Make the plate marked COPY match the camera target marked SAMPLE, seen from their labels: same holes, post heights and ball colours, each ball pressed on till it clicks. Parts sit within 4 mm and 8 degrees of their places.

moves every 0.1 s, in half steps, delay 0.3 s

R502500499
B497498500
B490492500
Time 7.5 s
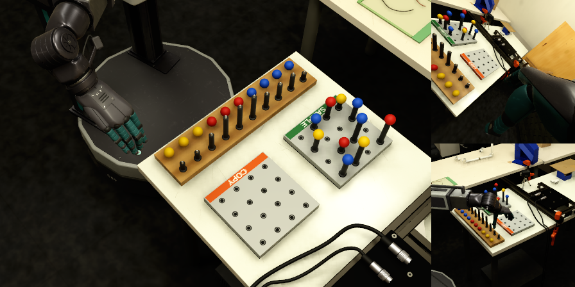C558 R446744411500600500582500443093t515490622i521603619m504605623r487605619l472601598e425696448

B481485500
B472479500
R497500500 B465473500
B460469501
B457466501
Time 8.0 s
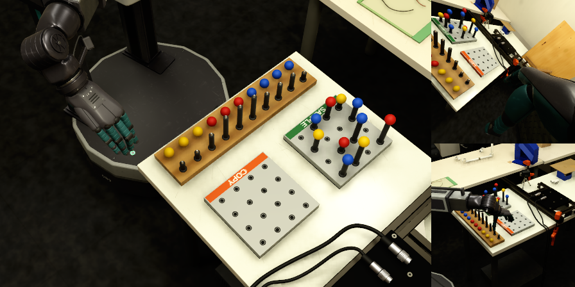C558 R439744411500600500582500443093t515490622i521603619m504605623r487605619l472601598e419696448

B457466500
B458467500
B462471500
B469476500
B477482500
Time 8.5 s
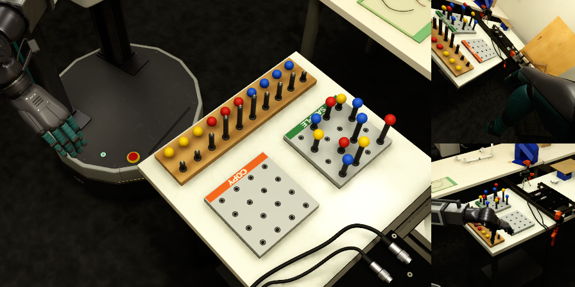C558 R410744410500600500582500443093t515490622i521603619m504605623r487605619l472601598e393696447

B486489501
hold
hold
hold
hold
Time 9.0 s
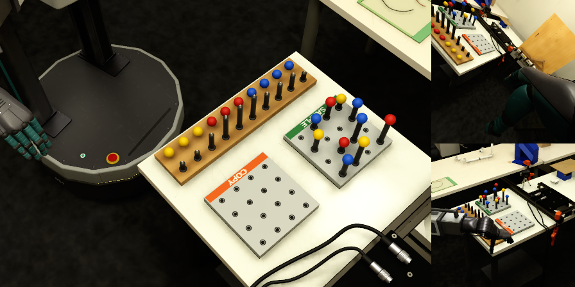C558 R395744409500600500583500444093t515490622i521603619m504605623r487605619l472601598e375696446

hold
Ri499500500m500497500
Ri498500500m500484501r500487503l500496502
Ri496500500m500453490r500461499l501477507
Ri495500500m501443474r502436478l506450499
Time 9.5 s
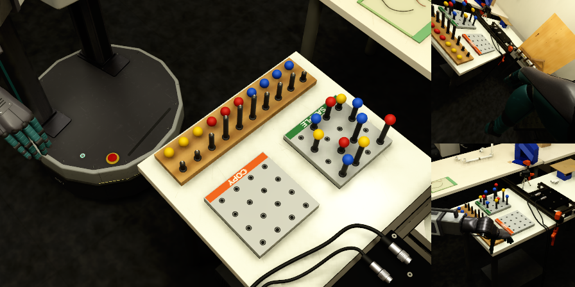C558 R395744409500600500583500444093t515490622i521603619m504605623r487605619l472601598e374696446

Rm503451465r503444462l509442479
Rm502475473r503466461l508455468
Rr502488476l505479474
Rm500497495l502494489
R504500499t500501500i500499500m500499498r500499496l502498494
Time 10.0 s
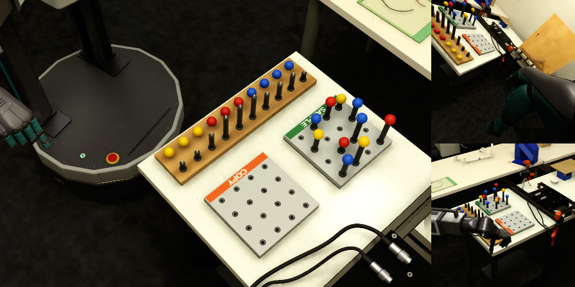C558 R395744409500600500583500444067t515490622i516603619m505541596r490538595l478545593e374696446

R518508504t500505500i500496501
R539518509t500508500i500493502r500500499
R563532516500502500500t500510500i500491503
R581544521500504500500t500511500
R589550525t500511500i500494501
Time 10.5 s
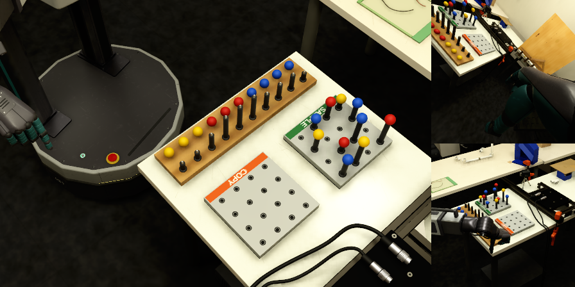C558 R398745410500600500583500444060t515493622i516601619m506536587r491532578l481532572e376697446

R590550527500502500500t500511500i500494501
R591552524500502500500t500509500i500492501
R591552524500504500500t500507500i500492501
R591552524t500505500i499491501
R589554525499502498500t500504500i499491501
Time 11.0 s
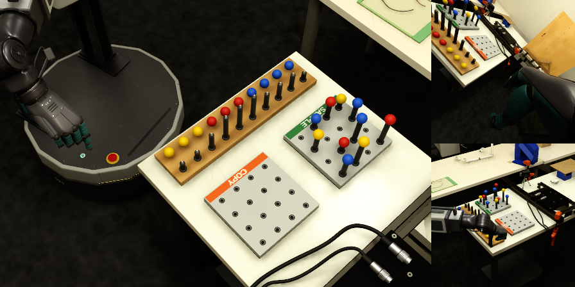C558 R419757416499600500581501442039t515509622i516590622m506536587r491532578l481532571e393706453

R589554525499502498500t500504500
R591554524499504498500t500505500i500499500
R589554522t500499500i500502500
R588554523500502500500t500499500
R582552522502502499500t500500499i500506500
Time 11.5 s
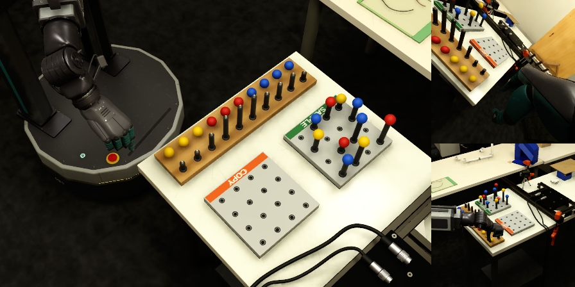C558 R443772422500600500580500439024t515517622i515577623m506536587r491532578l481532571e412718459

R572548518t500500499i500504500
R551538513499502498500t501510498i501492500m500499498r500499498l501500498
R530528508t500501500i500501500m500500499r500499500l501500500
R514518502t500501501i500499500
R504512499i499501500m500501501
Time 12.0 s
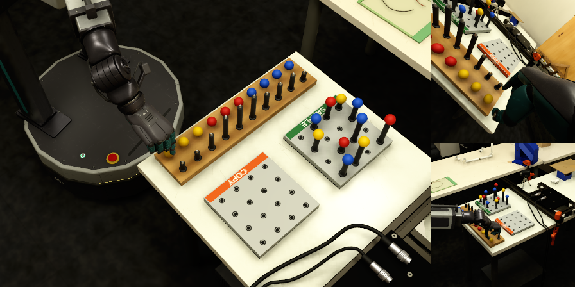C558 R464785428500600500578501438026t515518621i515582623m506536587r491532578l481532571e429729464

R502506499i500499500l501501500
Rr500500499
R502502499i500501500
hold
hold
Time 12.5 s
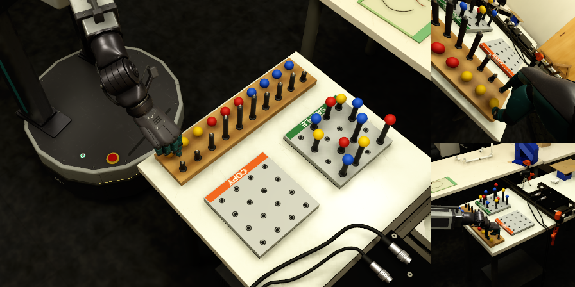C558 R466789429500600500578500437023t515520622i515579623m506537587r491531578l482532570e433733465

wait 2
Rt501511497i501493500m500499498r500500498l501500499
Rt499500500i500505500m500499500r500500499l501500500
Rt500498500i500503500r500501500l500500501
Rt499494501i499501500m500500501r500500501
Ri500498500
Ri500499500
hold
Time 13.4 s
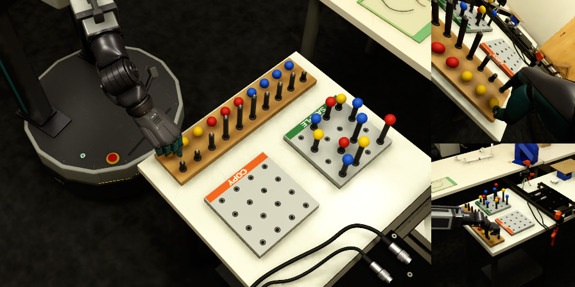C558 R466789429500600500578500437022t515522622i515582623m506536587r491532578l482532570e433733465

Rr500500499
hold
Rt501507499i500497500m500500499l501500499
Rt502520495i501483499m500499496r500499496l501500497
Rt503531489i503470495m500498496l502499496
Rt499493501i499507499m500501501r500500501l500500501
Ri498514500
Ri498515502r500501502l500501503
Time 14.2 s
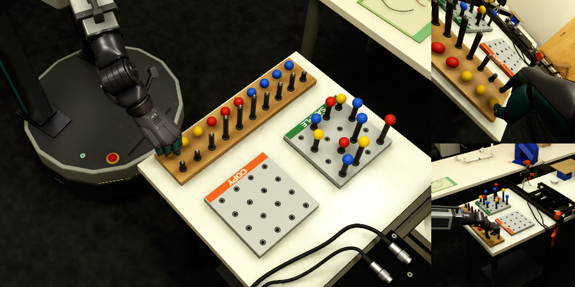C558 R466789429500600500578500437006t516532619i516570623m506535585r492531576l482532569e433733465

Rt500492502i500500501m500500501
R500504500t500504500i500498500
R499522498t500509500i500496500
R499536498t500507500i500494500
R500534500t500504500i500491499
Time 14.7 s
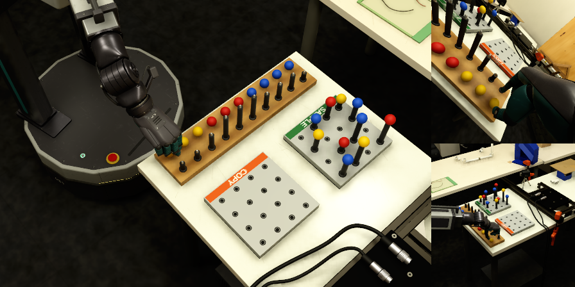C558 R466789429500600500578500437020t515521622i515575623m506536587r492532578l482532570e433733465

R500522500t500503500i500491499
Rt500499500
R502504499t500501500i500501500
Rt501505498i501497499m500499498r500499497l501500499
Rt501507498m500498496r500499496l501499496
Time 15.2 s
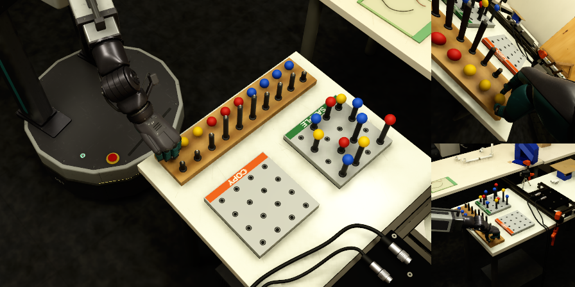C558 R466796429500600500578500437008t515528622i515566623m506536587r492532578l482532570e432738465

Ri501496499m500498496r500499496
Ri500496500m500498496r500499496l501499496
Rm500498496r500499496l501499496
R502498499m500499496r500499496
R502492499m500499496r500499496l501500497
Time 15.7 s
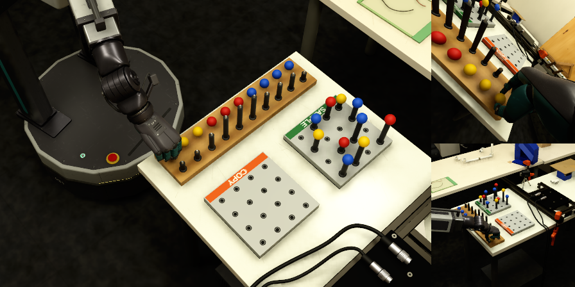C558 R466796429500600500578500437006t515529622i516566622m506534583r492531575l483531567e432739465

R504484499500502500500r500499496
R514470502500506500500t500505499m500500497
R528458505501510502500
R549452507501516502500
R567452511500524500500
